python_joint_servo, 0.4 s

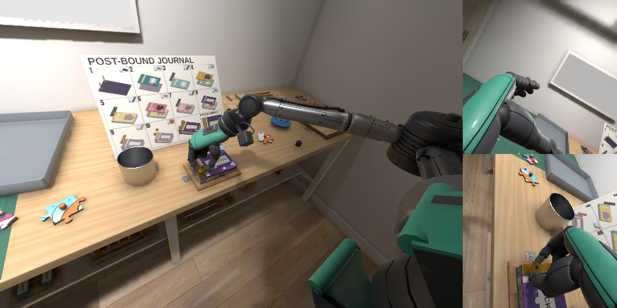R joints 108 79 -100 113 105 -50 -27, 496 -248 67, -2 0 -100, 57 82 -1, 7, tips 15 32 124, 15 63 125, 6 44 63, -10 42 56, -22 41 51. L joints -10 12 70 140 104 -57 26, 363 393 286, 69 -71 -14, -69 -60 -41, 96, tips 15 12 123, 21 -106 124, 4 -106 125, -13 -107 122, -28 -104 102. Torso joints 153. Base. Head -37 29. Camera 181 -54 440, 56 -52 -64, -58 -80 15
right.servo_j([1.889, 1.373, -1.754, 1.970, 1.832, -0.881, -0.480])
right.gripper.move(0.007)
right.move_thumb(0.015, 0.032, 0.124)
right.move_index(0.015, 0.063, 0.125)
right.move_middle(0.006, 0.044, 0.063)
right.move_ring(-0.010, 0.042, 0.056)
right.move_little(-0.022, 0.041, 0.051)
left.servo_j([-0.175, 0.210, 1.222, 2.450, 1.813, -0.987, 0.450])
left.gripper.move(0.096)
left.move_thumb(0.015, 0.012, 0.123)
left.move_index(0.021, -0.106, 0.124)
left.move_middle(0.004, -0.106, 0.125)
left.move_ring(-0.013, -0.107, 0.122)
left.move_little(-0.028, -0.104, 0.102)
torso.move(0.153)
base.move(0.000, 0.000, 0.000)
head.move(-0.640, 0.508)

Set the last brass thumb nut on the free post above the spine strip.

right.servo_j([1.875, 1.365, -1.758, 1.964, 1.827, -0.865, -0.484])
right.gripper.move(0.000)
right.move_thumb(0.016, 0.043, 0.121)
right.move_index(0.017, 0.053, 0.122)
right.move_ring(-0.011, 0.042, 0.056)
right.move_little(-0.021, 0.042, 0.052)
left.servo_j([-0.175, 0.210, 1.221, 2.450, 1.811, -0.986, 0.451])
